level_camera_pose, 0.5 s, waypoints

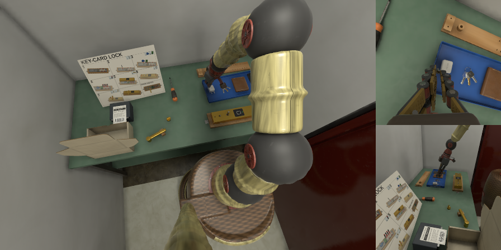R 130 800 610, -3 94 33, 83 -17 54, 7. Base. Camera 939, 0 92 39, 100 0 0
R533700402497594533583483554007 B500500500

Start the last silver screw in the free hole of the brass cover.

R541698362499600506544495590000
